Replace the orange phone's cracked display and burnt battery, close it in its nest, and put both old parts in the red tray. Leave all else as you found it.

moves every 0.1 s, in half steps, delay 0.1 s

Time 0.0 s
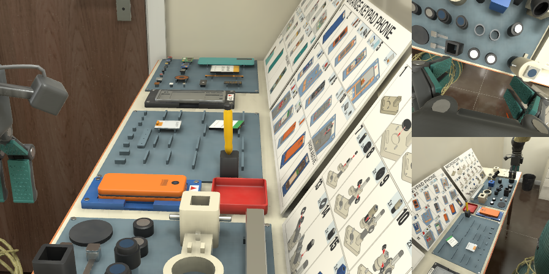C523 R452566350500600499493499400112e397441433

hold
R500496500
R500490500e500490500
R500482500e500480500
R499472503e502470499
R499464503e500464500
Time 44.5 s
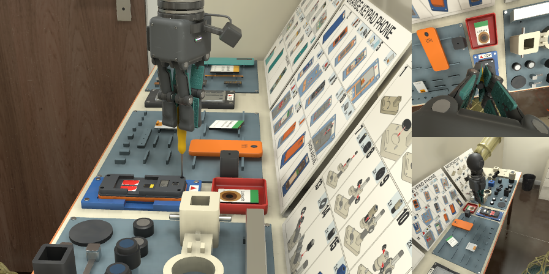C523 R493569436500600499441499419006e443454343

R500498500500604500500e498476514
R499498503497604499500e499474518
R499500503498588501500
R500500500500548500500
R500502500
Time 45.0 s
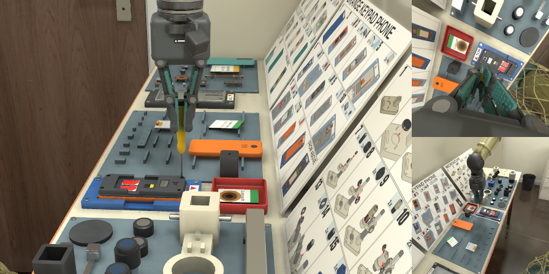C523 R493569436500600500400500501006e443447347

R498508501
R500508500
R500506500
hold
hold
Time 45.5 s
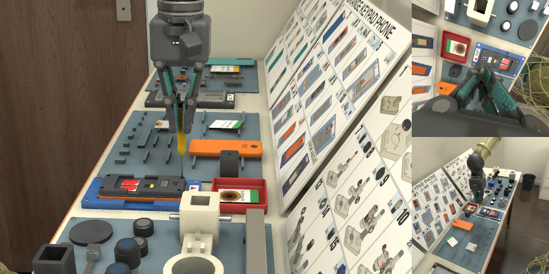C523 R493570436500600500400500507006e443447348

R500506500500456500500e502518490
R500506500500412500500e503528483
R500506500500398500500e502530481
R500506500502396499500
R500506500502398499500e501526484
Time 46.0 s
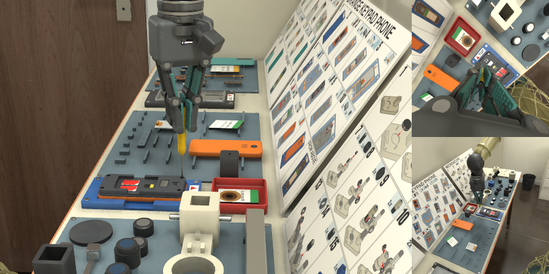C523 R493570436500600500410500457006e444451345

R500506500502398499500
R502506499502398499500e500524485
R502506499502398499500e500526485
R500506500502398499500e500526487
R501506502502398499500e501524488
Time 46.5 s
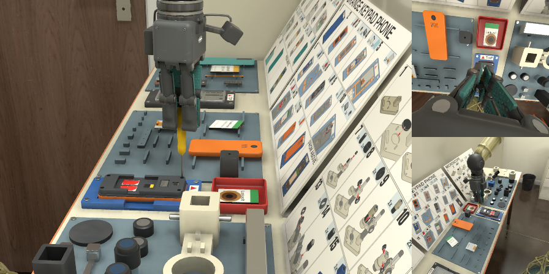C523 R493570436500600500484500401006e443457341

R501506502500398500500e502522490
R501506502502398499500
R500506500502398499500e499520487
R500506500502400499500
R500506500503398501500e499520489
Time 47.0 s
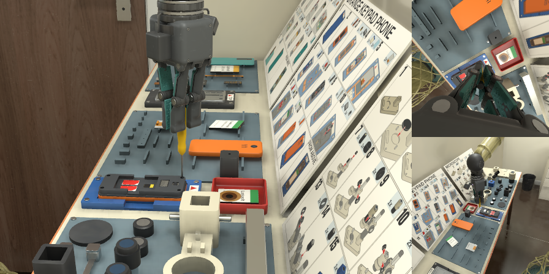C523 R493570436500600500572500430006e443462339

R500506500503398501500e501526488
R500506500502398499500
R500506500502398499500e500520491
R500506500502398499500
R500506500503398501500e498518492
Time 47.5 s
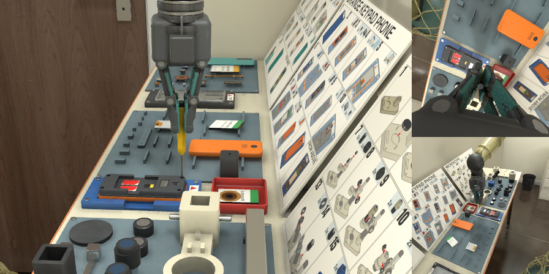C523 R493570436500600500598500518006e443466337

R500506500503398501500
R500506500502398499500e499514494
R500506500502398499500e500518491
R500506500502398499500
R500506500503398501500e499514494
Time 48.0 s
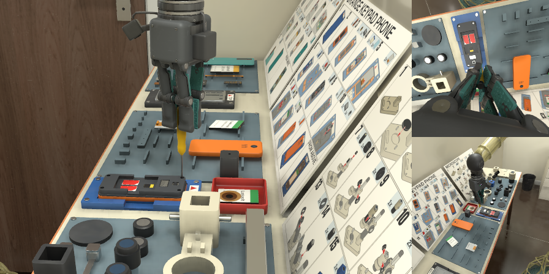C523 R493570436500600500542501591006e443469335

R500506500503398501500
R500506500502398499500e499518494
R498506501502398499500
R500506500503400501500e499514494
R500506500503412501500
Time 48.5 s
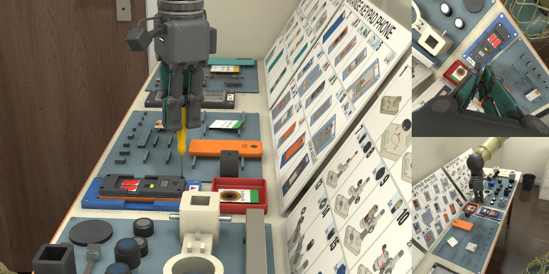C523 R493570436500600499450501587006e443472334

R500506500503448501500
hold
hold
hold
R498506501500500500500
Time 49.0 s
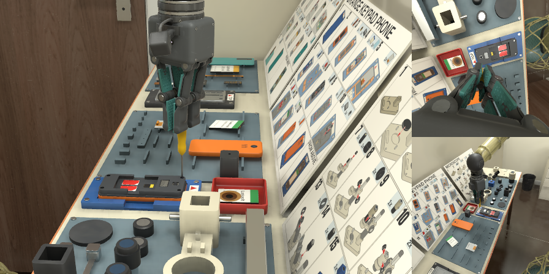C523 R493570436500600500419500559006e443473334

hold
hold
R500500500
R500494500501506502500e498504496
R500494500500542500500e499502498
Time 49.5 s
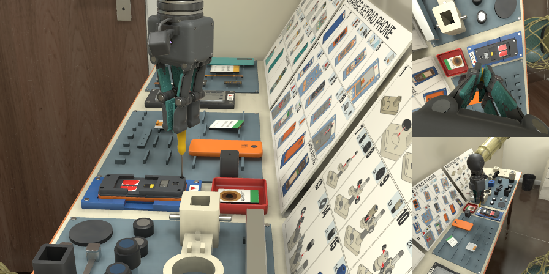C523 R493570436500600500419500559006e443472334

R501496502500580500500
R499500503498596501500e499488503
R501498502498598501500e499490503
R500500500497600499500e500490504
R500500500497600499500e502492504
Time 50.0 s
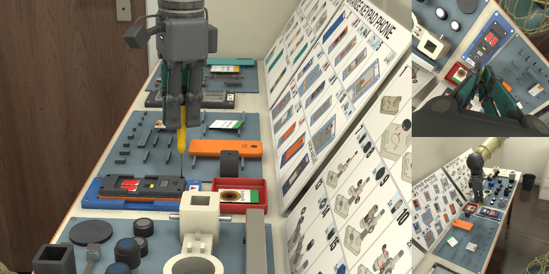C523 R493569436499600500476499597006e443471334

R498500501498600501500
R501498502498600501500e501486506
R501500502498600501500
R500500500498600501500e500488504
R500498500497600499500e499490503
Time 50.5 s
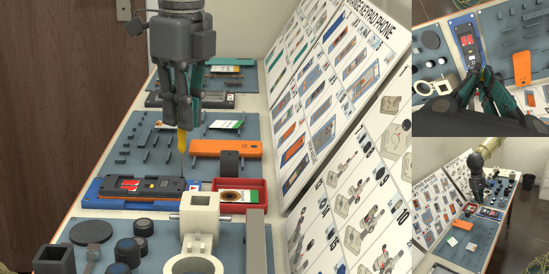C523 R493569436500600500565500576006e443467336

R498500501497600499500
R499500503498600501500e501486506
R501498502498600501500
R500498500498600501500e500486504
R500498500500600500500
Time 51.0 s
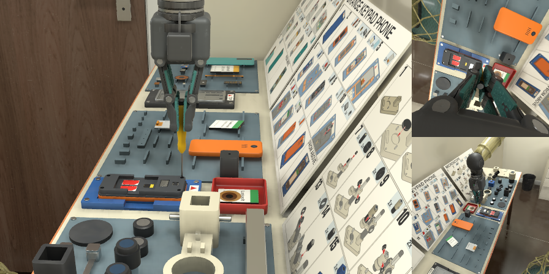C523 R493569436500600500599500490006e443463338

R500500500499600498500e499486507
R500500500497600499500
R498500501498598501500e501482511
R499498503498598501500e502486508
R500498500498600501500
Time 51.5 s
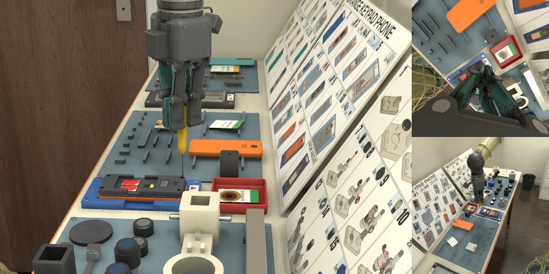C523 R493569436501600500549500413006e443459340

R500500500498600501500e501480511
R500500500500600500500
R500500500500600500500e499480512
R498498501498600501500e500480513
R498498501498602501500e500478515
